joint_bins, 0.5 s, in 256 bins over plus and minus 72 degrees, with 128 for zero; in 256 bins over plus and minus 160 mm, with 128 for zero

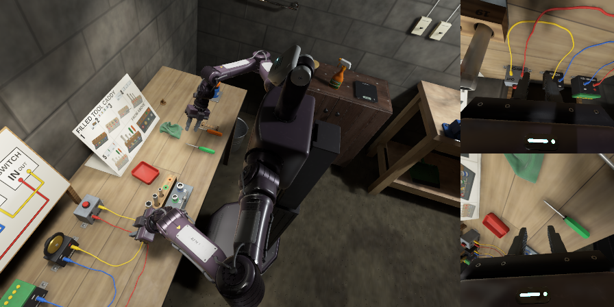R joints 64 65 -71 120 -66 -5 9, 440 -161 134, 18 39 -90, -73 -56 -39, 37. L joints 27 102 -55 130 -25 -31 115, 448 393 138, 64 10 -76, -15 99 1, 27. Torso joints 796. Base. Camera 128 653 1100, 7 -60 -79, -95 -27 13

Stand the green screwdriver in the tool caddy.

128 127 128 128 127 127 129 86 128 129 127 128 129 129 127 62 128 124 159 120
